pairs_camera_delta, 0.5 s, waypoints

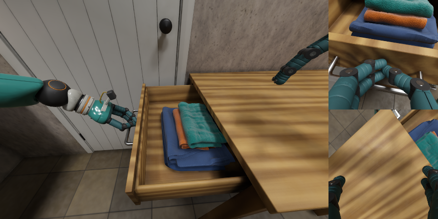R 314 -45 205, -7 83 55, -84 -34 41, 126, tips 0 -75 145, 12 74 146, -12 74 146. L -121 51 422, 73 40 55, 22 63 -74, 0, tips 0 5 144, 12 -2 145, -12 -3 146. Base. Head -3 40. Camera 1050, 0 -76 -64

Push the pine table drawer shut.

R: position x=+1 y=+0 z=+0 rotation rx=-0.2 ry=-0.1 rz=+0.0 grip=-1 thumb thumb_x=+0 thumb_y=-1 thumb_z=+0 index index_x=+0 index_y=+0 index_z=+0 middle middle_x=+0 middle_y=-1 middle_z=+0 | L: position x=+46 y=-1 z=+2 rotation rx=-0.1 ry=+0.2 rz=+0.1 grip=+1 thumb thumb_x=+0 thumb_y=-1 thumb_z=-1 index index_x=+0 index_y=-1 index_z=+1 middle middle_x=+0 middle_y=+0 middle_z=-1 | base forward=+0 left=+0 turn_left=+0.0 | head pan=-0.1 tilt=+0.0
